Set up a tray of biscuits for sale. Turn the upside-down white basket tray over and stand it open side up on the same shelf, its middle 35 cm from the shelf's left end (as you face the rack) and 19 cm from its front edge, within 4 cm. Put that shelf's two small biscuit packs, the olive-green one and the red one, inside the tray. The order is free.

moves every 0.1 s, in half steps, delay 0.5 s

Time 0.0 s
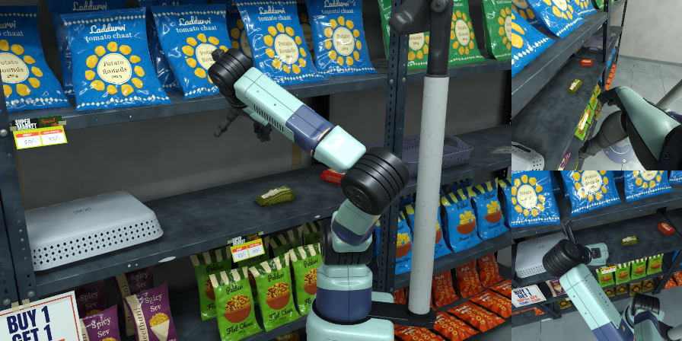C518 R493578576460581544583511555096t515488623i521606624m504606625r487607622l472604602e560583490

hold
R486510504501486492500
R467528509503462479500
R448542514503442467500
R440550515504430459500
R435550514503428457500
R435550514503428457500
R433550512502430457500
R435550510503430455500
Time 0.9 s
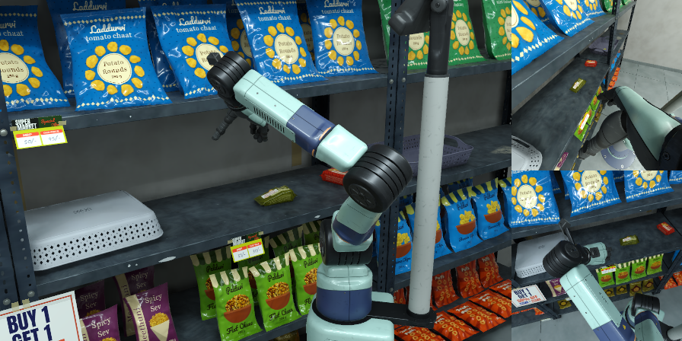C518 R489581577461584538574504567096t515488623i521606624m504606625r487607622l472604602e563581492

R434548508503430455500
R436548506503428455500
R438546505503428457500
R440546505503428457500
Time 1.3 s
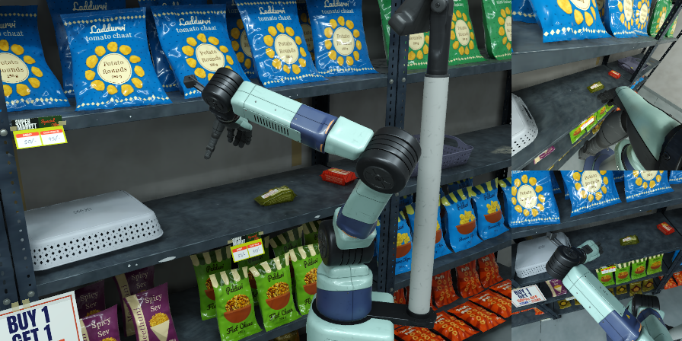C518 R478590579471592525539488591096t515488623i521606624m504606625r487607622l472604602e569573501

R444546503504428459500
R446544502504428461500
R450542502504428463500
R452540501505426465500
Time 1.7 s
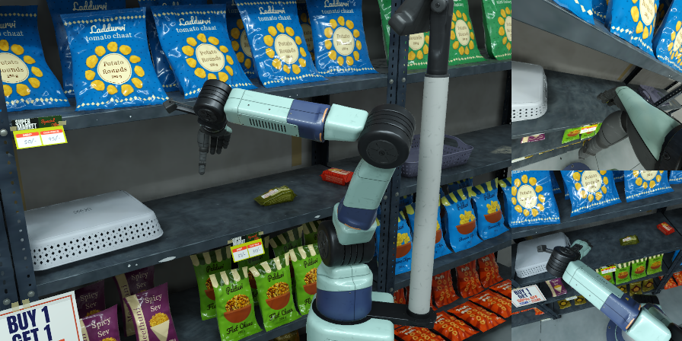C518 R468598580488598518495482598096t515488623i521606624m504606625r487607622l472604602e570564514

R455538499505424467500
R457538497507424469500
R461534496508424470500
R463534496510422472500
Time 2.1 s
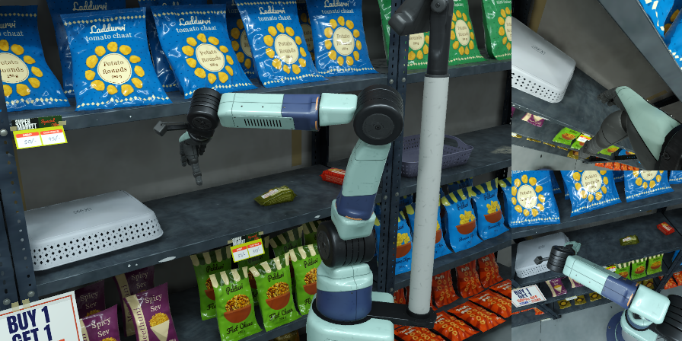C518 R460606580504598518452486586096t515488623i521606624m504606625r487607622l472604602e568557530

R465532495510422472500
R465532493512422472500
R466530491514424474500
R466530489518422473500
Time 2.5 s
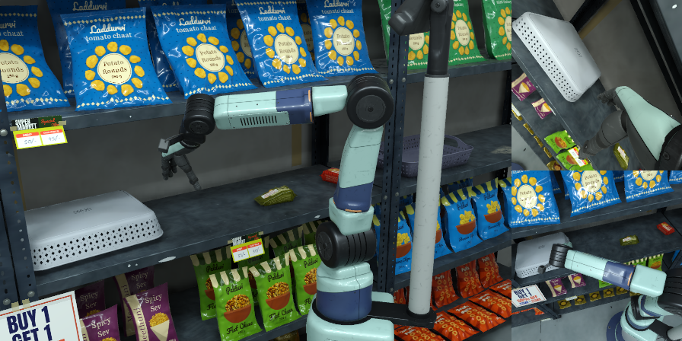C518 R453612580514596526418496557096t515488623i521606624m504606625r487607622l472604602e565553545

R466530487520424473500
R463530485522424472500
R461530482524426472500
R458530480526426472500e438510584
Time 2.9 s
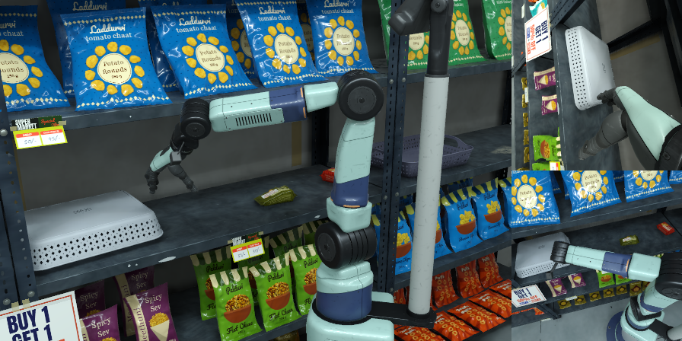C518 R447617580515591539402509515096t515488623i521606624m504606625r487607622l472604602e562552555

R457532480530428469500
R454532479532430469500
R454534477536432468500
R451534473538434468500
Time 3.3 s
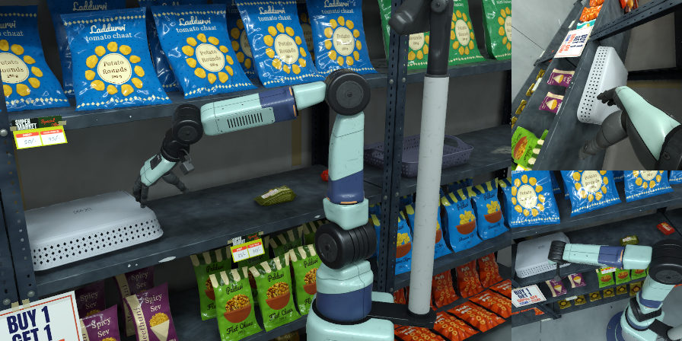C518 R441622578508583555407526475096t515488623i521606624m504606625r487607622l472604602e555552565

R451534473542436467500
R451534471544438469500
R451534471546438469500
R451534471548438468500
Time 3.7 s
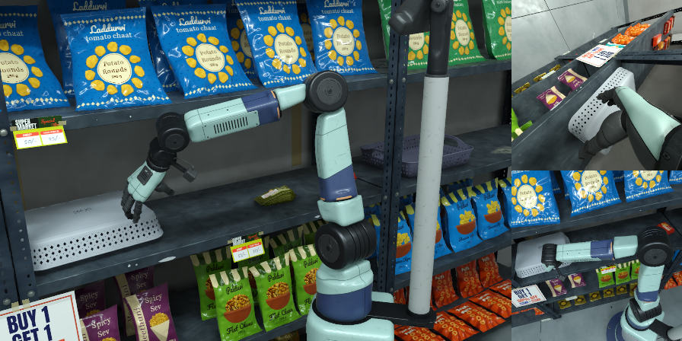C518 R433627575496572570430548447096t515488623i521606624m504606625r487607622l472604602e542556579

R451534471548440468500
R451534471550442468500
R453532473548446470500e421542484
R458530474544450473500
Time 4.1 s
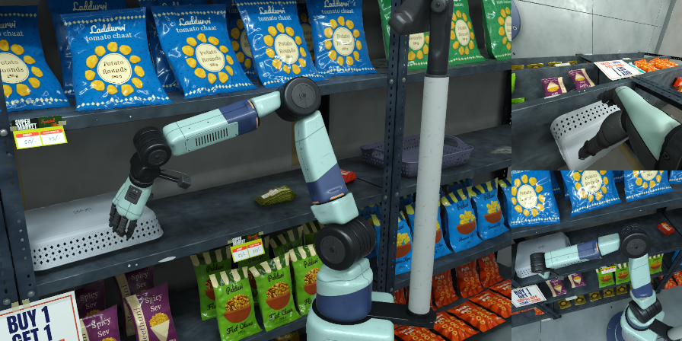C518 R423632570478553582467575443096t515488623i521606624m504606625r487607622l472604602e526562585

R466522479537460478500
R475516484528470484500
R485510492519482489500
R491506495509490495500
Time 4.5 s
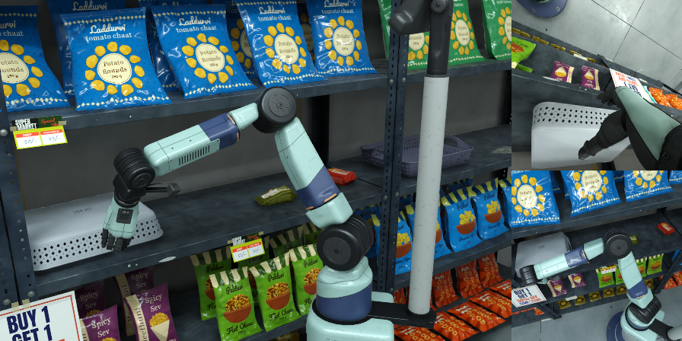C518 R415637566460537584496591458096t515488623i521606624m504606625r487607622l472604602e511568583

hold
hold
hold
R486514516500498500500
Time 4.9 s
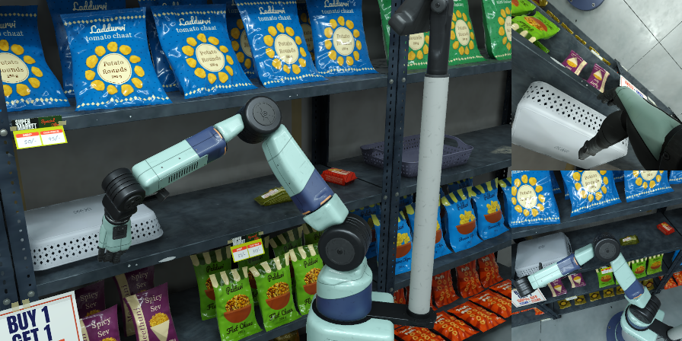C518 R409640563447527581513596477096t515488623i521606624m504606625r487607622l472604602e504572580

R473524533
R461534547
R461532547
R464524542
R468514541
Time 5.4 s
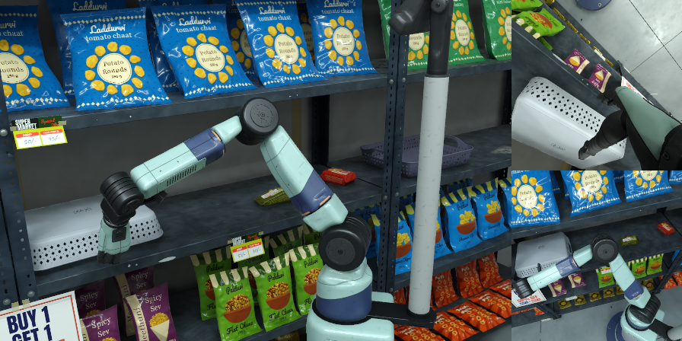C518 R409640563446526580514597478096t515488623i521606624m504606625r487607622l472604602e503573580

R472506539e489516518
R475502536
R478498530505500503500
R485492523511500508500
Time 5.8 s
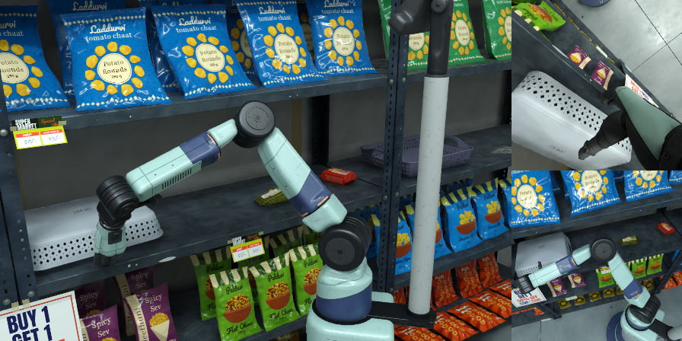C518 R403645570445526580515597479096t515488623i521606624m504606625r487607622l472604602e500576582

R492488511521500515500
R500482500529500520500
R505478491538500524500
R508474487543500530500
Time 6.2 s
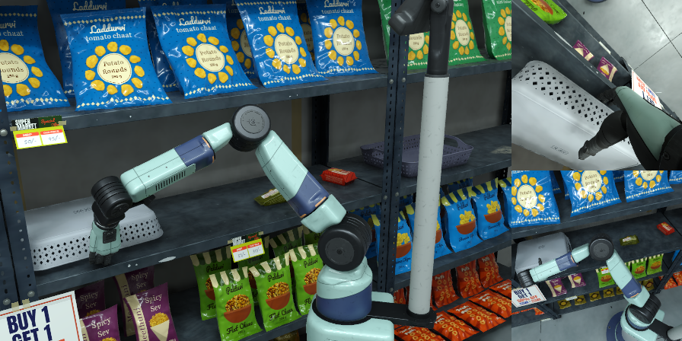C518 R398646576446526580515597479096t515488623i521606624m504606625r487607622l472604602e498579585

R510474486545500531500
R510472486548500533500e489500457
R508470489548500533500
R506468489548500533500
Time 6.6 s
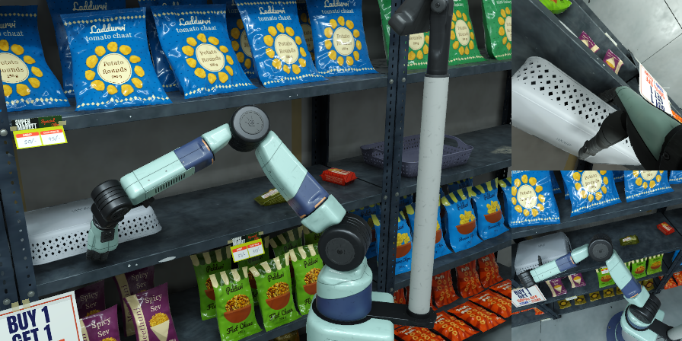C518 R397643578444508582505600493096t515488623i521606624m504606625r487607622l472604602e498577581

R505468491547500531500
R503468493547500531500
R500468500547500531500i500498501
R497466507545500531500
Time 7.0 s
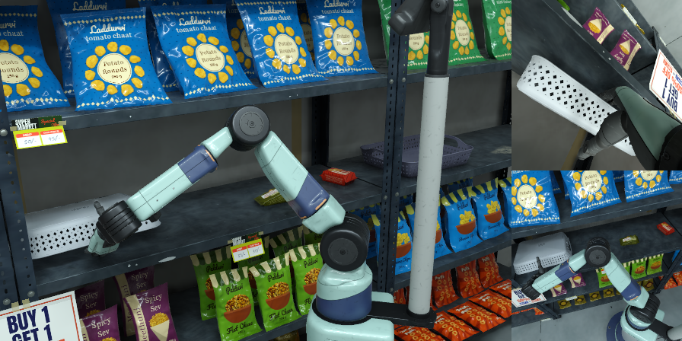C518 R398638576445480581489598517096t515488623i521607624m504606625r487607622l472604602e497576573

R489466518536500525500
R482466527527500518500
R476466538518500513500e491510509
R472468541514500510500
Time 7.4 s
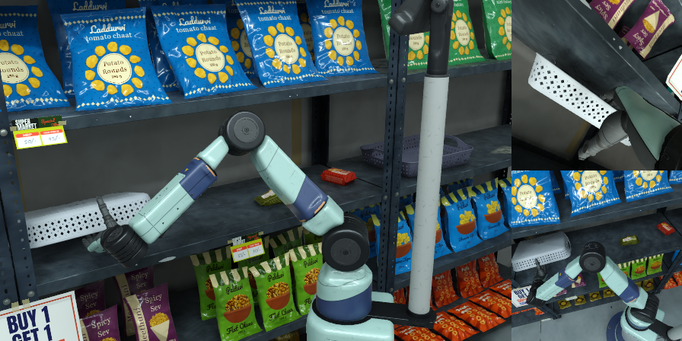C518 R399630575453446569469584545096t515488623i521607624m504606625r487607622l472604602e493579566

R477476536509500507500
R484482525507500503500
R492490511
Ri500501500
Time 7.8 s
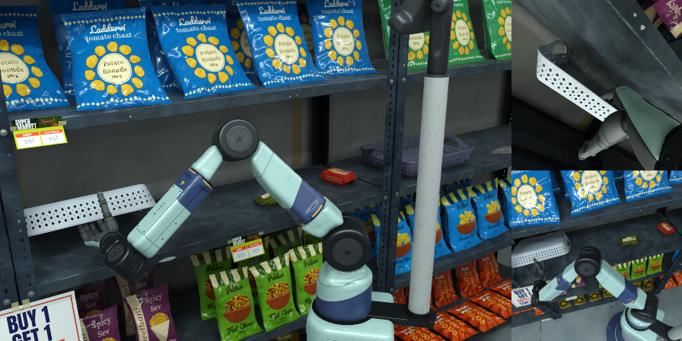C518 R398625577460429559460571558096t515488623i521606624m504606625r487607622l472604602e490581564

hold
hold
hold
R500500500t500504501i500495501m500495500r500495500
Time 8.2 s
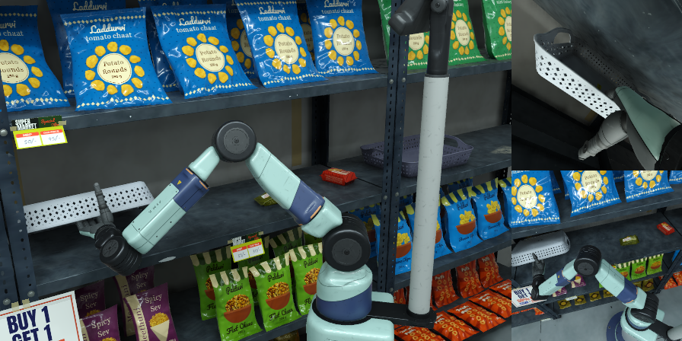C518 R394621582463425554458566562096t515488623i521605624m504606625r487607622l472605602e490582566

Ri500495501
Rt500505501i500501500m500495500r500495500
Rt500507500m500495500r500495500
Rt500506500m500495500r500495500
Rt500505500m500495500r500495500
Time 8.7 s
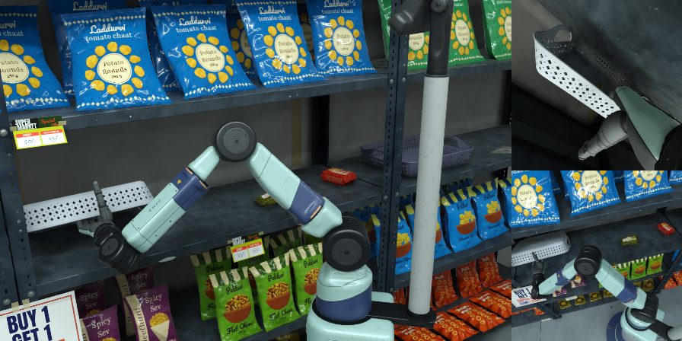C518 R394620583463425554458566562096t515488623i521604625m504606625r487607622l472605602e490582566

Rt500506500m500495500r500495500
Rt500506500m500495500r500495500
Rt500506500m500495500r500495500
Rt500506500m500495500r500495500
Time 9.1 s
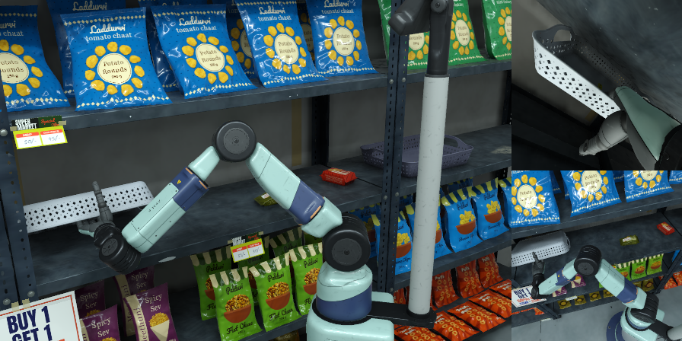C518 R394620583463425554458566562089t515496624i521602626m504599625r488599622l472605602e490582566

Rt500506500m500495500r500495500
Rt500506500m500495500r500495500
Rt500505500m500495500r500495500
Rt500504500m500495500r500495500
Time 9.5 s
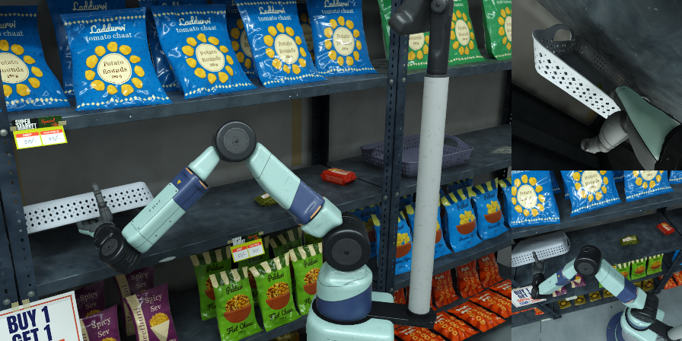C518 R394620583463425554458566562080t515503624i521603625m504593625r488593622l472605602e490582566

Rt500504500m500495500r500495500
Rm500495500r500495500
Rt500503500m500495500r500495500
Rt500503500m500495500r500495500
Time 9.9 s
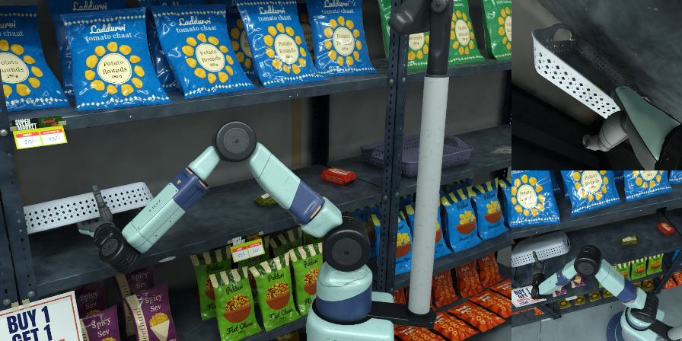C518 R394620583463425554458566562069t515510624i521603625m504586625r488586622l472605602e490582566

Rm500495500r500495500
Rt500497500m500495500r500495500
Rm500495500r500495500
Rm500495500r500495500
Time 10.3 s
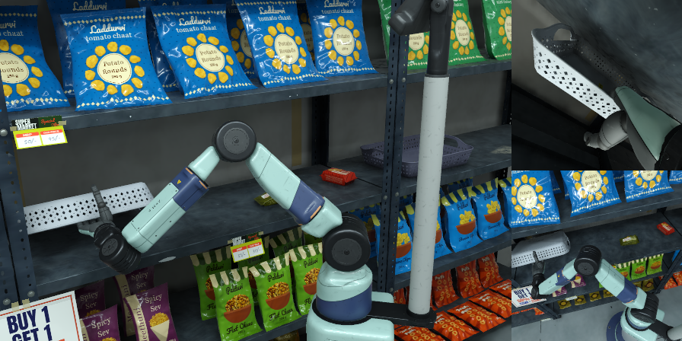C518 R394620583463425554458566562063t515514624i521603625m504581625r488580622l472605602e490582566

Rm500495500r499500500
Rt500499500m500495500r500502500
Rm500495500r500502500
Rt500503500i500499500m500499499r500509500
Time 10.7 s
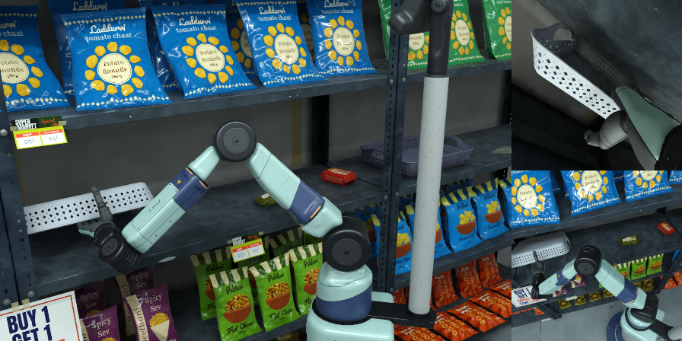C518 R394620583463425554458566562059t515515624i521603625m504575625r488575622l472605602e490582566

Rt501514499i500494502m500497499l500499500
Rt502526496i500488503m500494498l500499501
Rt502532491i500484502m500490497r500499500
Rt502524492i499486502r500495499
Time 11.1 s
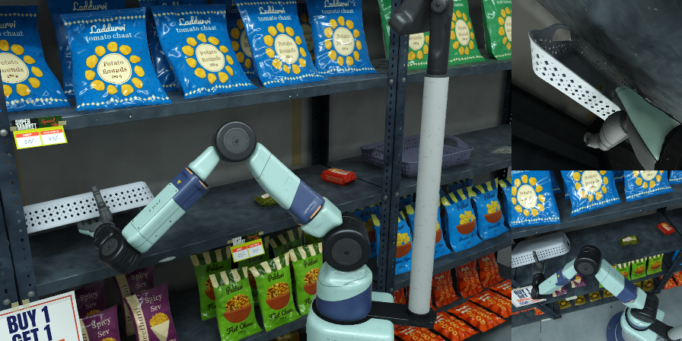C518 R394620583463425554458566562059t515512624i521603625m504571626r488574622l472605602e490582566

Rt501516494i500487499m500489498
Rt500507498i500491498m500491499r500495499
Ri500493497m500492499r500496500
Rt501516495i500487496m501481497
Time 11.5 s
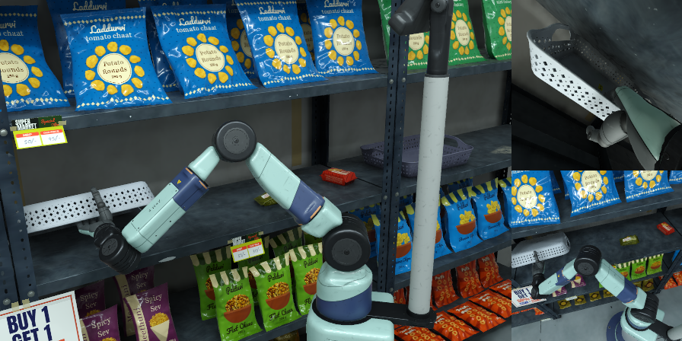C518 R394620583463425554458566562027t517536621i521590628m504566624r487582622l472604603e490582566

Ri500489496r500497500
Rt502517493i500493497r500497500
Rt502520489i500497498m500480492r500497500
Rt502521489i500498500r500497500
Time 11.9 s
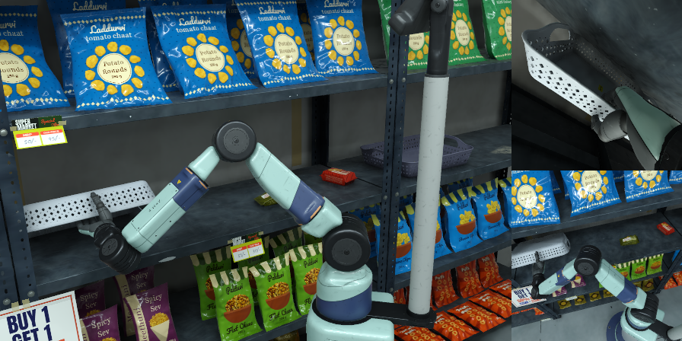C518 R394620583463425554458566562006t517546617i521575627m504560624r487575621l472603603e490582566

Rm502480491r500497500
Rt504523488i500498500m505480491r501497500
R503496504
R518486513507502505500i500498499m502481492r500497500
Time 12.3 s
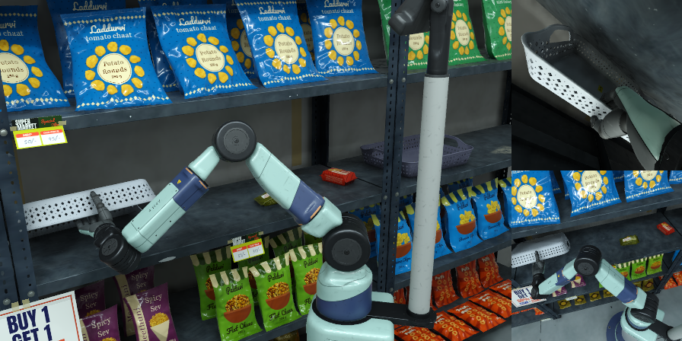C518 R394620583463425554458566562000t517546620i521564623m503558628r488571621l472603603e490582566

R536474527512506510500
R552466535516508514500t498520489m499481491r500497500
R558460536518508513500t498522488i500498500r500497500
R561456529516506512500
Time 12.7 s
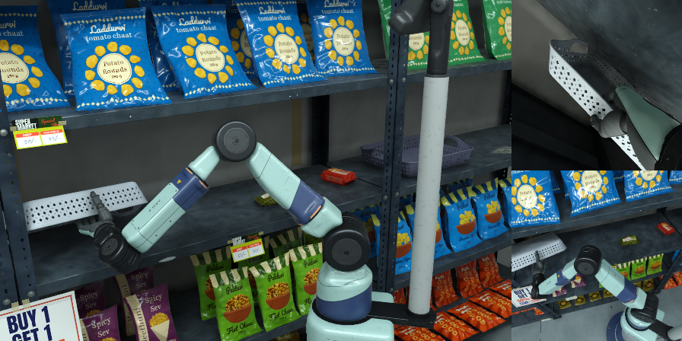C518 R394620583462425554458566562000t520549620i521563623m506556628r488568621l472603603e490582566

R561452517511504508500t501526485i500497499r501497499e540464508
R560446497503500504500
R561440476496498501500
R563432452487492496500
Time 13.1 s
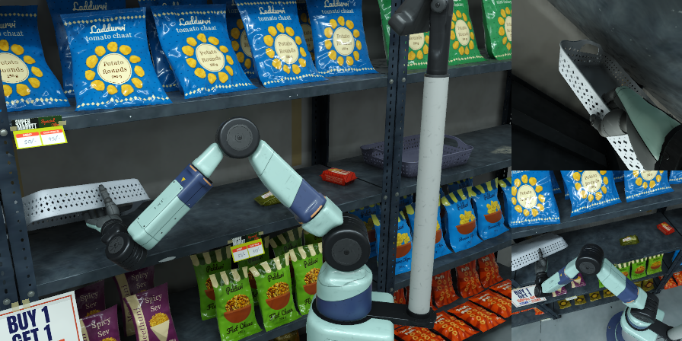C518 R401615587468419550457559569000t518547621i520564623m501553627r487565621l472603603e493578567

R565428433481490493500
R566426417474486492500t499526485i500496500
R567428407472486490500
R568430401469484493500t499526484i500497500m505483491
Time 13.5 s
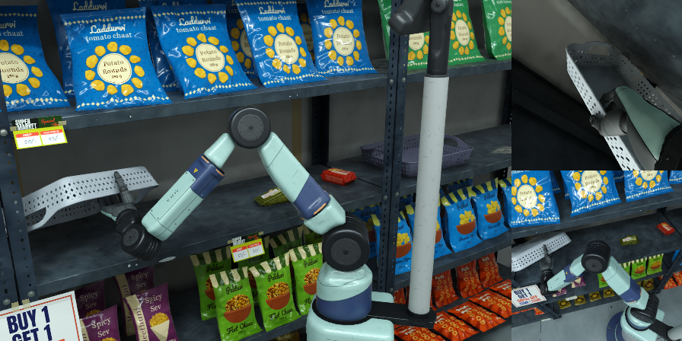C518 R412607588470417547457555571000t519547622i520564623m501552627r487564621l472603603e502571567

R567436395467484493500
R564444391465482495500t500527484i501500500m505480489
R562452387463482498500
R557464386460482502500
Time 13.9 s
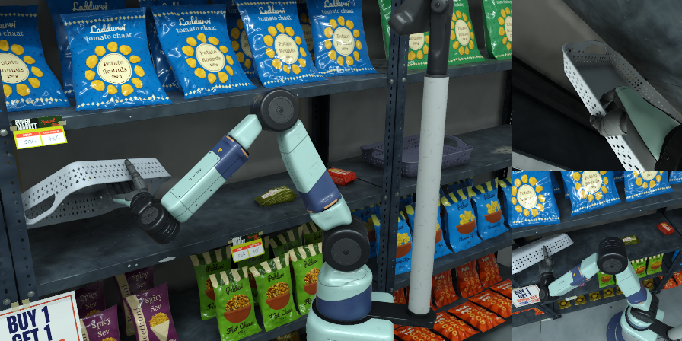C518 R422596576462425555456566560000t518547622i520563623m500553628r487564621l472603603e520560564

R554476389458484506500m503475486r500499500
R546492394453486511500
R542506403452488516500t501524485i499501500m502472484
R534520416446492520500
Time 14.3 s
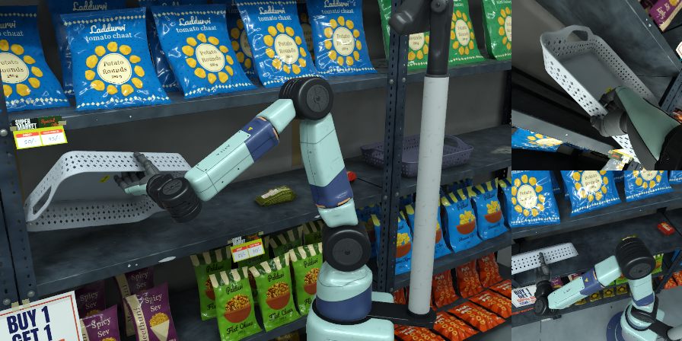C518 R433587558454439564454579541000t517548622i521563623m503558630r488563620l472603603e537555561

R530530431445496525500
R524540444444500529500t500523486i500496499r500499500
R519548455444504531500e484502500
R518554459444508531500
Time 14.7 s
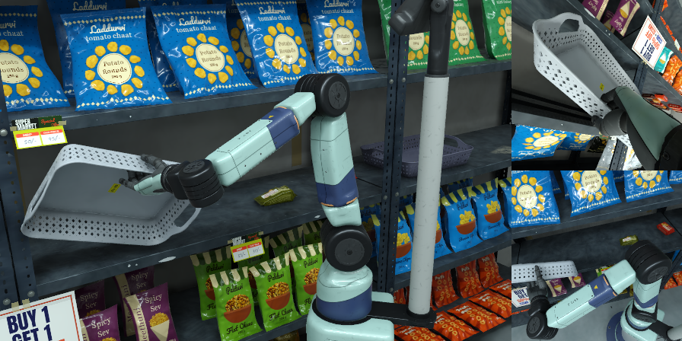C518 R441585540450456574449584516000t516549621i521564624m502559630r488562620l472603603e543553559

R517556463444510529500
R518556461444512529500t501521487i500499500m502472484r500499500
R518556459444514529500
R520558457442516529500i500501501m502470483r500495499
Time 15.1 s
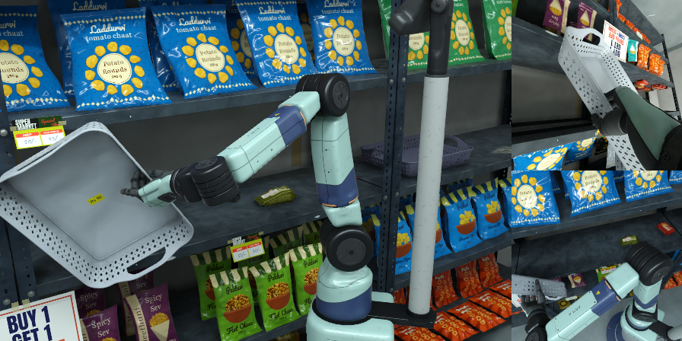C518 R446592530454474585437577489000t517551620i520565624m504558629r488561620l472603603e542553558

R520558460444516529500
R522558462444518531500i500499500
R521558468446518531500
R523556476446520531500
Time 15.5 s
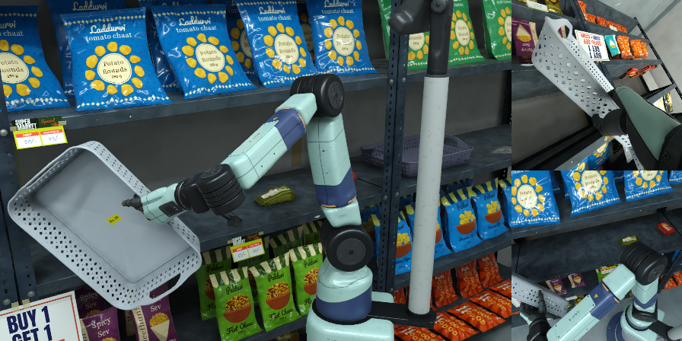C518 R450604523463500593423556470000t515551620i521564624m503560630r488563621l472603603e539554558

R522552484446522533500
R523548494446524533500t504522487
R521544503448526532500
R520540513451528534500
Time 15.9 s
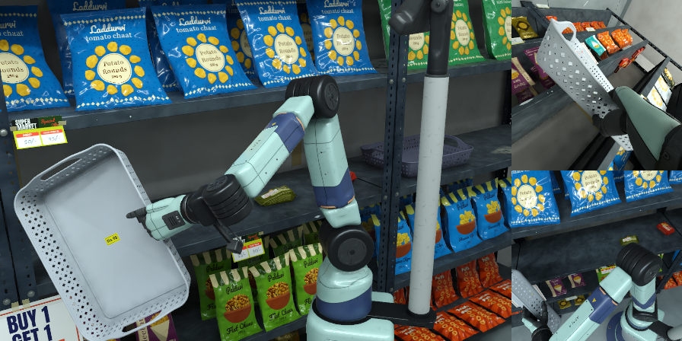C518 R453613517470522593413535464000t515550620i521564624m503560630r487563622l472603603e537555556

R516534522453530534500
R511526531455532533500
R506522540455534533500
R500516553457536535500t505523487m503471483r500497499
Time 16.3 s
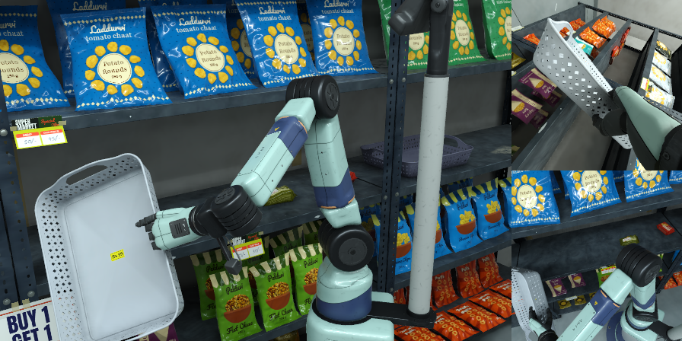C518 R457623515476545586405508469000t515550620i521564624m503559630r487563622l472603603e538554556

R494512564459536537500
R486508579463536536500
R476506593465534536500t505524485r500497500
R468506606469532535500
